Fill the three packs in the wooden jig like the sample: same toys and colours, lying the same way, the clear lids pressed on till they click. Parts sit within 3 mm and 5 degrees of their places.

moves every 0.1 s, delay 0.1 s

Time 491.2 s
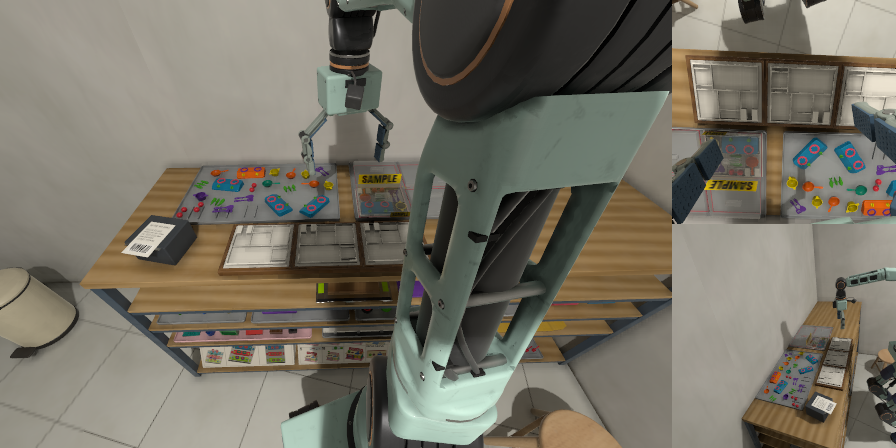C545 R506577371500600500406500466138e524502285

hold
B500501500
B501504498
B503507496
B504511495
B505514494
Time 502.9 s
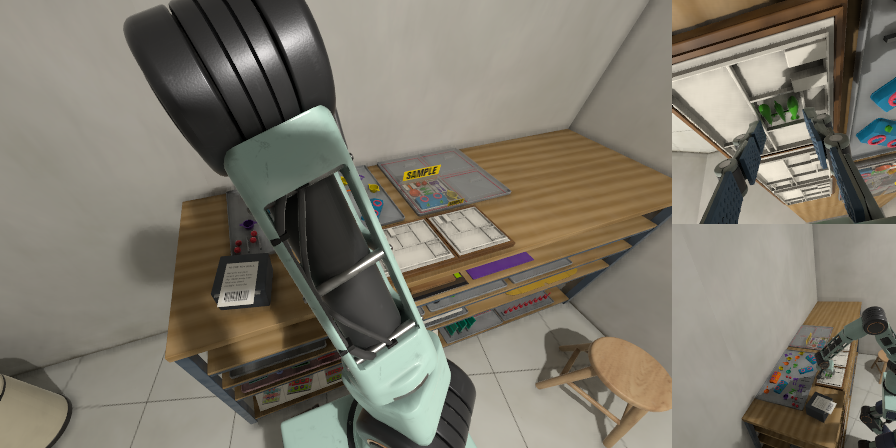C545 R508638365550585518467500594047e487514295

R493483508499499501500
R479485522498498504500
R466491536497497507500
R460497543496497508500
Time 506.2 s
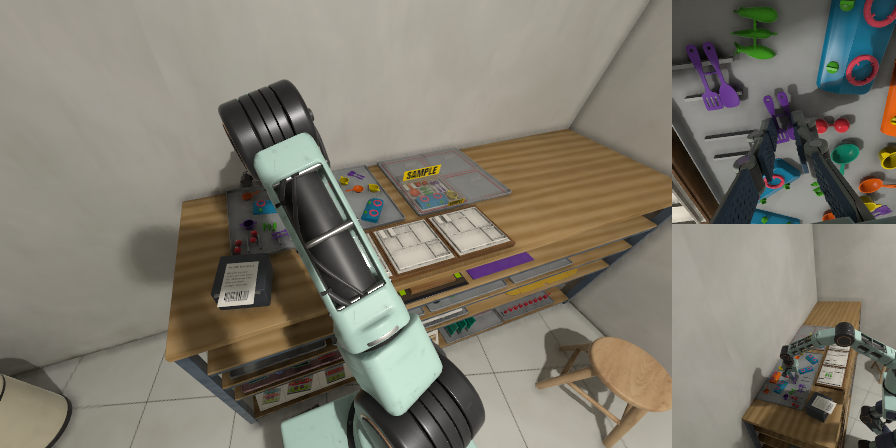C545 R468639407521597511453500588020e483535324

R530485479497476502500
R538493474497470502500
R540497473498468502500
R539499473498467502500
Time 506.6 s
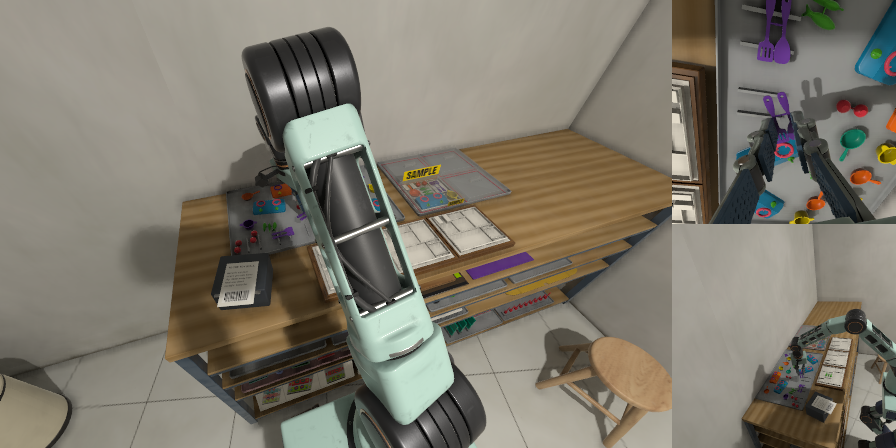C545 R481632399514598515425501566020e496521316

R538500475499467501500
R538501475500467500500
R537500475501468500500
R539500473501467500500
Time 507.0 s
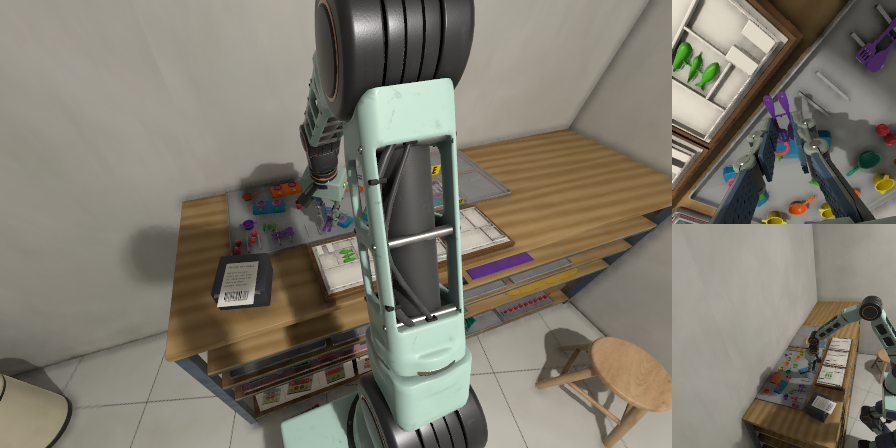C545 R498632388504598519403499522020e512511306

R541500473502468499500
R539502474503471499500
R529504480502479499500
R518505488501488499500
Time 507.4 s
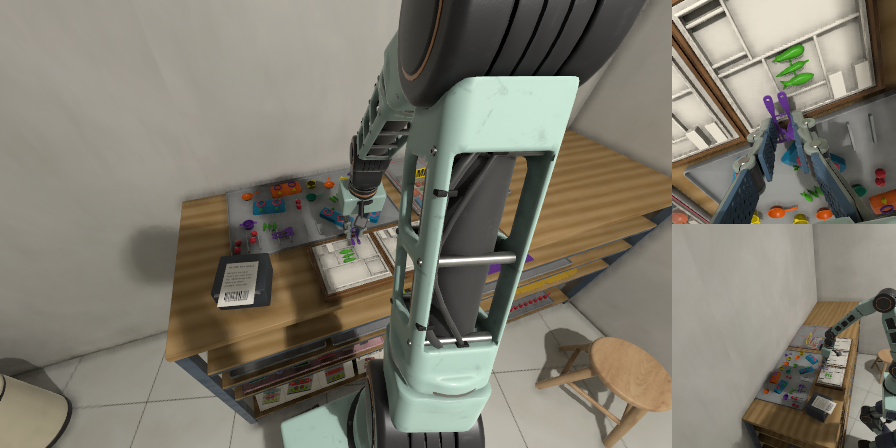C545 R515632376494597523403500476020e525505295

R508504495500494499500
hold
R500500500499500500500
hold
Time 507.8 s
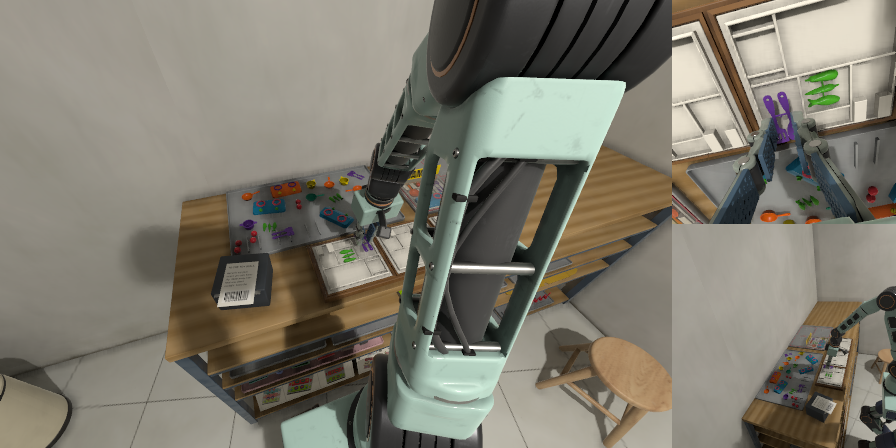C545 R520634373492597524407501464020e527505293

R500500500
R500501500
R500507500500501500500
R500512501500502500500
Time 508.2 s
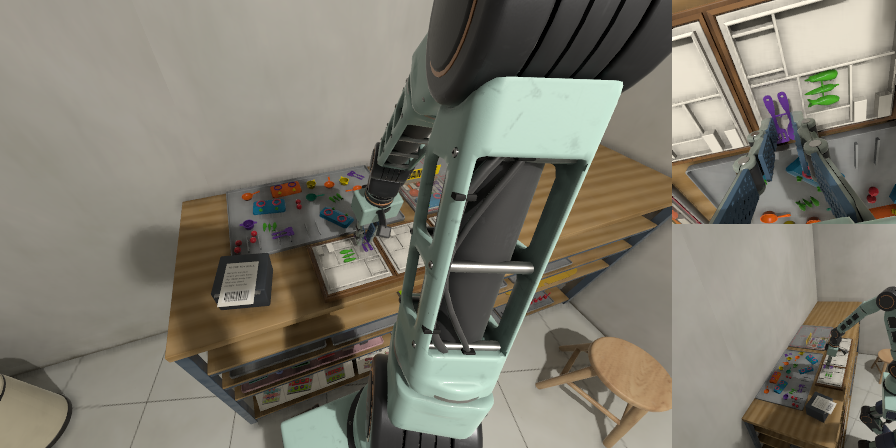C545 R520634373492597523406500465020e527505294

R500512501500502500500
R500508500
R500505499
R500503500500500500505
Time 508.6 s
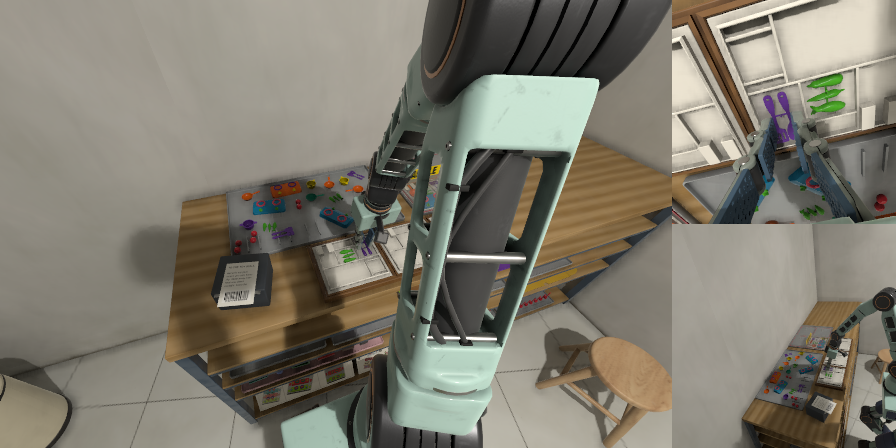C545 R520639373492597523406500467020e527506297

hold
hold
hold
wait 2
R500492500
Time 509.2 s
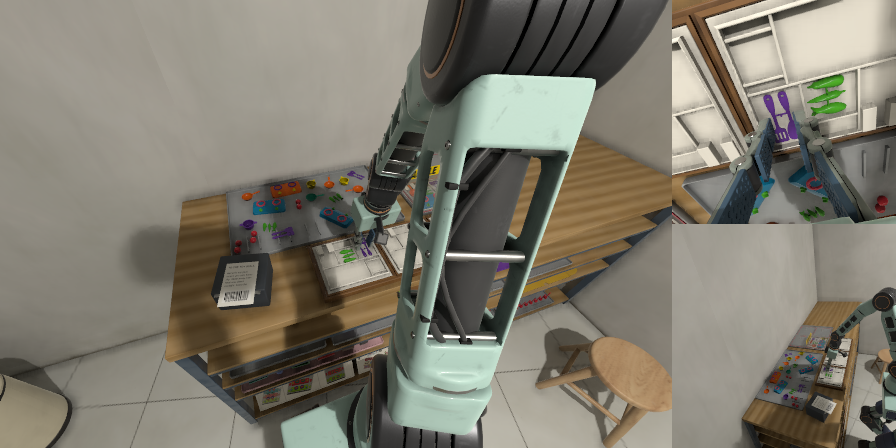C545 R520639373492597523406500467025e527506298

R500484500500498500493
R498484499500491497500
R496490497498482495500
R492495495497474493500
